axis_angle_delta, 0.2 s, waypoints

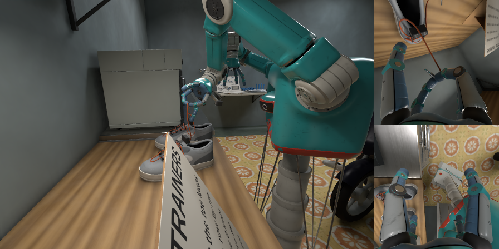R 306 -200 274, 0 2 -100, -94 34 1, 126, tips 0 -73 123, 73 0 123, 0 73 123, -73 0 123. L 407 212 233, 31 79 -52, -95 25 -20, 0, tips 0 5 111, 76 0 122, 0 -7 111, -77 0 122. Base. Camera 207 803 364, 31 -90 -30, -95 -32 -3

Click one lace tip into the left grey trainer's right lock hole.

right position: -0.1 0.0 0.1; thumb: 0.0 0.0 0.0; index: 0.0 0.0 0.0; middle: 0.0 0.0 0.0; ring: 0.1 0.0 0.0
left position: -0.4 -0.6 -1.0; rotation: 0.62 -0.12 -0.77 32.8; thumb: 0.0 -1.7 -1.7; index: 0.0 0.0 0.0; middle: 0.0 2.5 -2.6; ring: 0.0 0.0 0.0
base: 0.1 0.0 0.0
